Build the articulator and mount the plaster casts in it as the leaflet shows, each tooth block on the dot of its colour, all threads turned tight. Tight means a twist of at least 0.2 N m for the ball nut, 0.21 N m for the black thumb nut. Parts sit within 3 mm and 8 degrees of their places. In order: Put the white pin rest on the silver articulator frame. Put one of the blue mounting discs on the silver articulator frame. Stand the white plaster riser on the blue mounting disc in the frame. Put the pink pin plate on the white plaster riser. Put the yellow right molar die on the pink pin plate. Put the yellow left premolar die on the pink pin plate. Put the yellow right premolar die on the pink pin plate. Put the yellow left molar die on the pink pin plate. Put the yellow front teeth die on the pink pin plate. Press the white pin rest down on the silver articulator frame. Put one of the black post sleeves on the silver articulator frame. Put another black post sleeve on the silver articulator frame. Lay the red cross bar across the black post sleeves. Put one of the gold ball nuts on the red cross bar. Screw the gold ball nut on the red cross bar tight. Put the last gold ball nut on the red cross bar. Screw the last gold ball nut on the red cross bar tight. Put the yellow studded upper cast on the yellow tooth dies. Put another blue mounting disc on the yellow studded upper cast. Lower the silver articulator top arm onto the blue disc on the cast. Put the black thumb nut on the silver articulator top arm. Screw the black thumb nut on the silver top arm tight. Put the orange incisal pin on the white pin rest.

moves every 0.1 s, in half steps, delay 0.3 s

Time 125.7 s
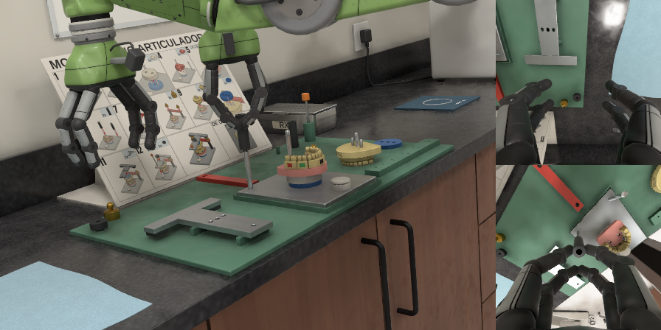C514 R491545502502600496600498506013t518487646i518516647m482505646r482494646e567488504 L446543474500600500433500425080t518548647i518452647m482452647r482548646e518498450

R504540500
R504536502
R504532502
R504526502
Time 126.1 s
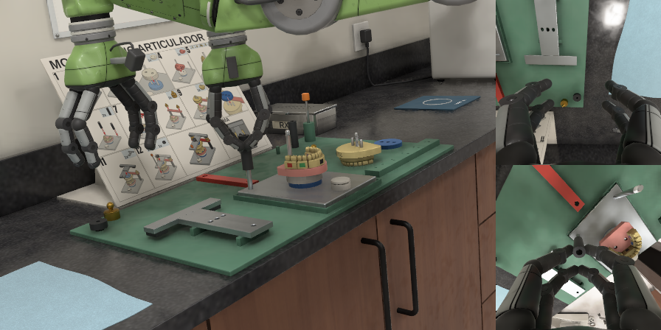C514 R491554502503600496600498506013t518487646i518516647m482505646r482494646e567491504 L446543474500600500433500425080t518548647i518452647m482452647r482548646e518498450

R504516502t500507498i500488496m500491496r500508496
R504506502t500502499i500496499m500497499r500503499
Rt500499500i500501500m500501500r500499500
Rt500499500i500501500r500499500
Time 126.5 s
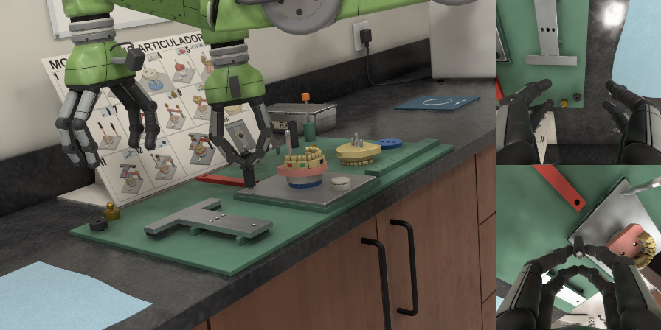C514 R490560502502600496600498506013t518487647i518516647m482505646r482494646e567492504 L446543474500600500433500425080t518548647i518452647m482452647r482548646e518498450

Rt500498500i500502500m500502500r500498500
Rt500498500i500502500m500502500r500498500
Rt500494500i500505500m500507500r500493500
Rt500492499i500508499m500515500r500487500
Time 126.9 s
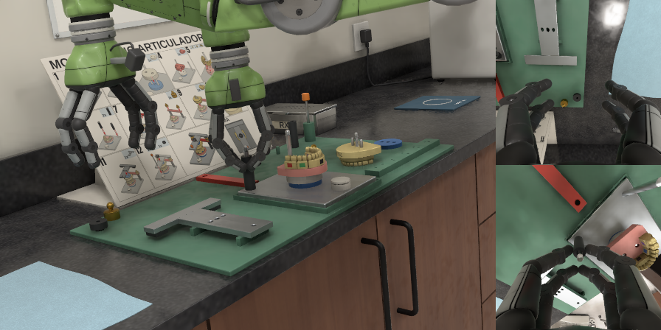C514 R490561502502600496600498505017t518485647i518518647m482507646r482492646e567493504 L446543474500600500433500425080t518548647i518452647m482452647r482548646e518498450

Rt500494500i500505500r500488501
Ri500501500r500491501
hold
Rr500498500
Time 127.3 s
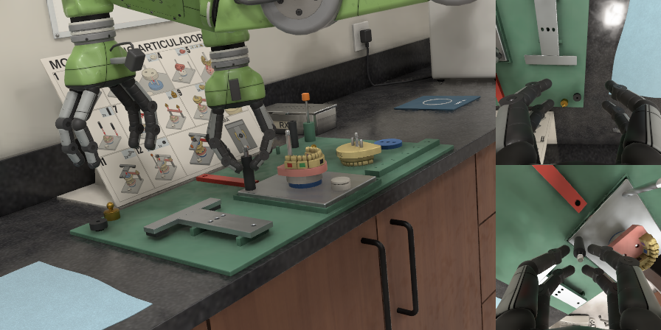C514 R490561502502600496600498506029t518479646i518523647m482516646r482484646e567493504 L446543474500600500433500425080t518548647i518452647m482452647r482548646e518498450

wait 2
R504482500
R504464500
R504450500
R508446502
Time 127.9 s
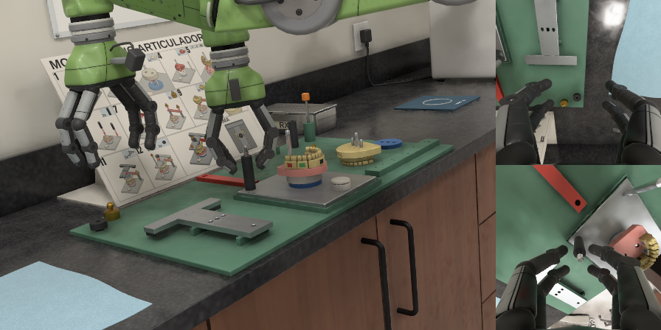C514 R490560502502600496600498506030t518477647i518523647m482522646r482477647e567492504 L446543474500600500433500425080t518548647i518452647m482452647r482548646e518498450

R511454514
R514470534
R522486563501500498500
R529492586e516500539 Le497502501
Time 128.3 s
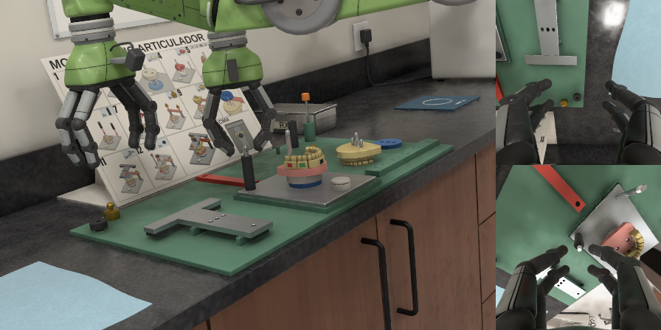C514 R490550502502600496600499506030t518477647i518523647m482522646r482477647e568491505 L446543474500600500433500425080t518548647i518452647m482452647r482548646e518498450

R534496597502500501500
R536498603
R537502606
R533502604503500499500
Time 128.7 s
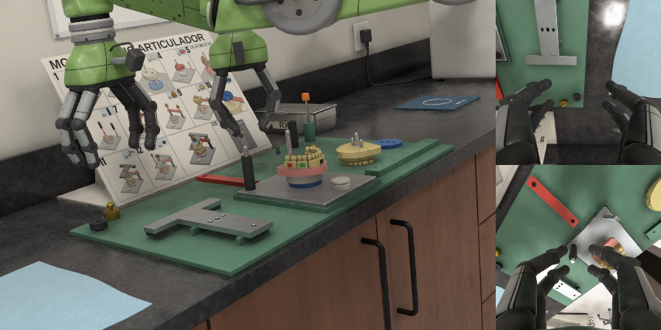C514 R494548514502600497600498506030t518477647i518523647m482522646r482477647e570492510 L446543474500600500433500425080t518548647i518452647m482452647r482548646e518498450

R534506602
R534508602502498501500
R536510603
R535512605504500502500
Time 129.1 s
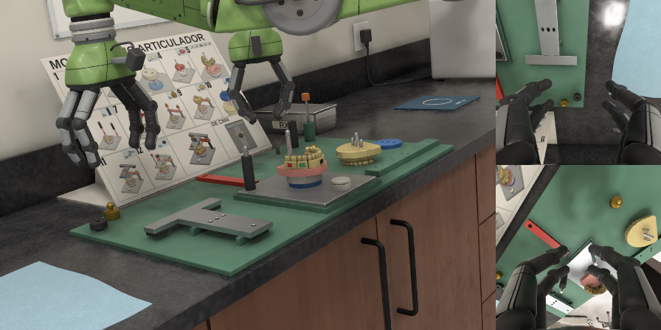C514 R501548536501600498600499506030t518477647i518523647m482522646r482477647e575494520 L446543474500600500433500425080t518548647i518452647m482452647r482548646e518499450

R534514602
R534516597
R530514584502500501500
R524514568
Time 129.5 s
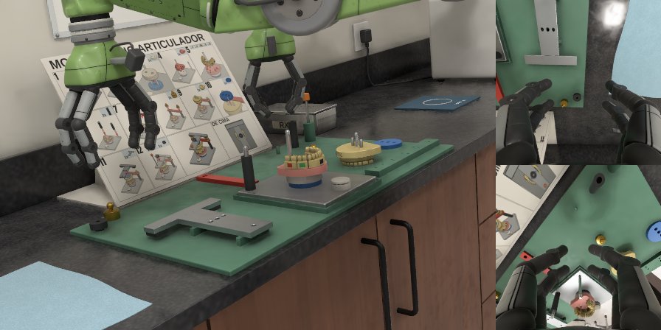C514 R508551561501600499600499506030t518477647i518523647m482522646r482477647e579495532 L446543474500600500433500425080t518548647i518452647m482452647r482548646e518499450

R517510547
R513506529
R509502513
R505498503501500503500
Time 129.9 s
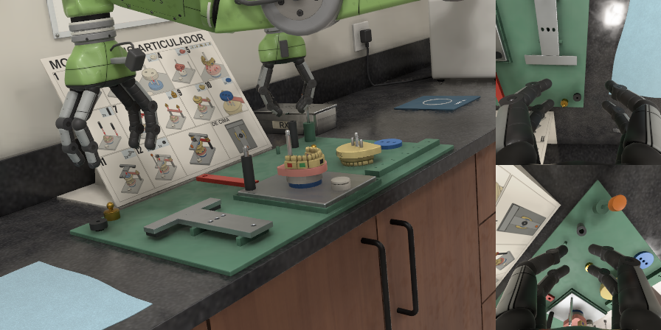C514 R513554577501600499600499506030t518477647i518523647m482522646r482477647e580493539 L446543474500600500433500425080t518548647i518452647m482452647r482548646e518499450

hold
hold
R504500500
hold
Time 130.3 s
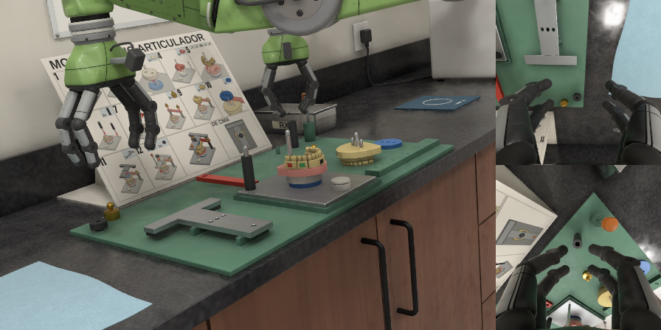C514 R514555580500600500600500506030t518477647i518523647m482522646r482477647e581494540 L446543474500600500433500425080t518548647i518452647m482452647r482548646e518499450

hold
hold
R503510499
R503524499
R503530499
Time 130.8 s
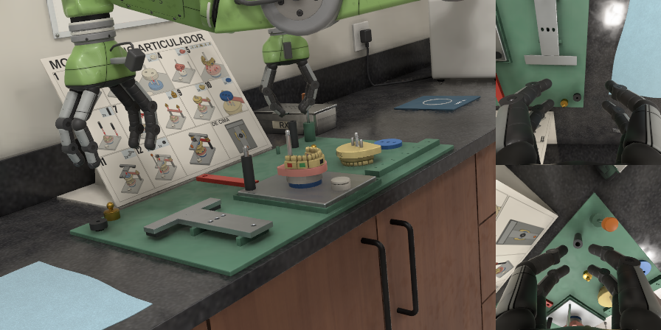C514 R514555580500600500600500506030t518477647i518523647m482522646r482477647e581494540 L446543474500600500433500425080t518548647i518452647m482452647r482548646e518499450

R503528499
R504524500502500501500
R504520500
R505512498
